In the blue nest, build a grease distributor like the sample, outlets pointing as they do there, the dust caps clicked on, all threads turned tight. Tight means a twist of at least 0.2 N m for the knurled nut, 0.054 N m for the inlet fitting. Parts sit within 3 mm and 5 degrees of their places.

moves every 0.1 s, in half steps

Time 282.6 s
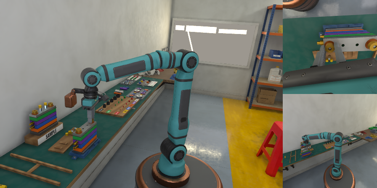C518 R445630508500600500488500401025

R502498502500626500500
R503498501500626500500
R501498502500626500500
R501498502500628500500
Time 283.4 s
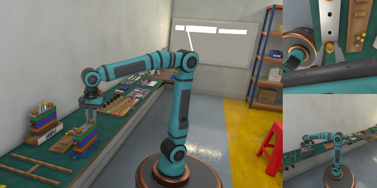C518 R445630508500600500401500517024

R502498500500628500500
R502498499500602500500
R501498502500562500500
hold
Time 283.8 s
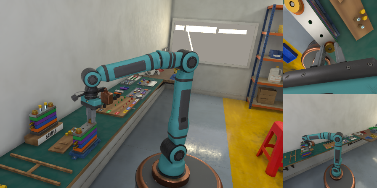C518 R445630508499600500424499565025

hold
hold
R501498502499526498500
R501498502499548498500
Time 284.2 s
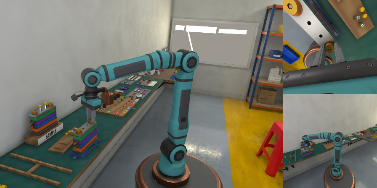C518 R445630508500600500426500568025

R501498501500546500500
hold
hold
hold
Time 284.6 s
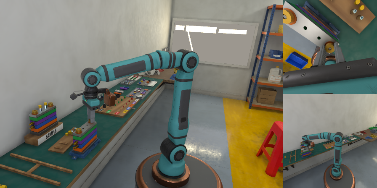C518 R445630508500600500442500581024

R502498501500500500510
hold
hold
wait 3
R502476501500494500500
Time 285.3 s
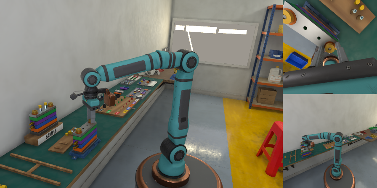C518 R445630508500600500442500581034

R502454501500484500500
R499422504500454500500
R495402506500424500500
R488394511500398500500
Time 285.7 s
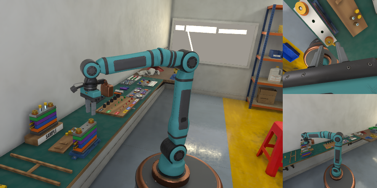C518 R444617509500600500420500560034

R482398516500388500483
R473410521500384500500
R466420527498382501500
R456436534498382500500
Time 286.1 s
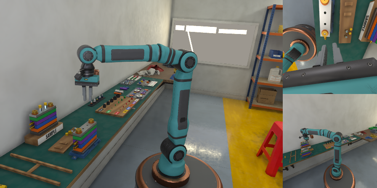C518 R439601512500600500400500494017

R449452539500382500500
R445474544500382502500
R442494546499382502500
R444520542499382502500
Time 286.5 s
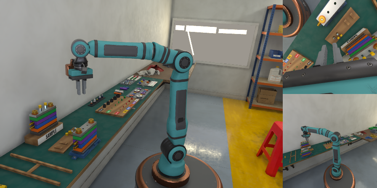C518 R431597519500600499423500436017

R451538537502384501500
R461556531501384502500
R468564525501382502500
R476572522500382500500
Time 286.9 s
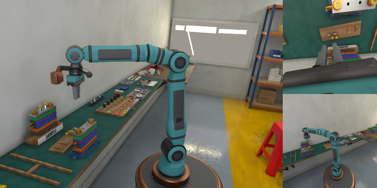C518 R422607525500600500492500400017

R479574518500382500500
R484582514498384500500
R488584510498382502500
R493590508499384502500
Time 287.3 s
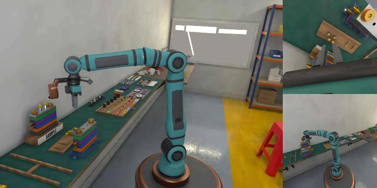C518 R419620527501600500552500414017

R496594507499386502500
R498596506500396500500
R498590504500410500500
R501574502500436500500
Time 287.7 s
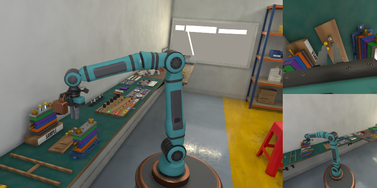C518 R418639528500600500595500468017

R501556502500462500500
R502532501
hold
hold
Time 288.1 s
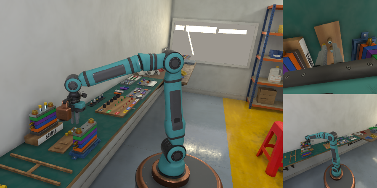C518 R418645528500600500598500479017

hold
R502512500
R500526500
R500542500
R500546500
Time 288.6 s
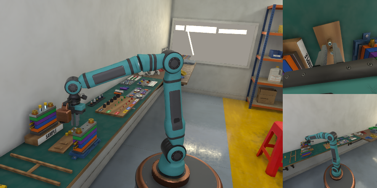C518 R418648528500600500598500479017

R502542502
R502532502
R502518502
hold
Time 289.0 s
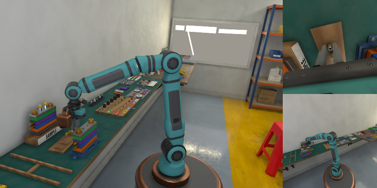C518 R418655528500600500598500479017

hold
R502498500500500500483
hold
hold
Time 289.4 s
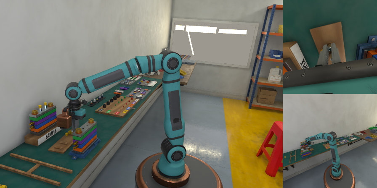C518 R418655528500600500598500479010

hold
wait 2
R500476500498496500500
R502452500498486500500
R507418492500456500500
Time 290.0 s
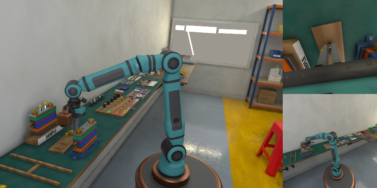C518 R418653527500600500598500481010

R515398481500424502500
R524394463500398502500
R530404450500388500500
R535424437500384498500
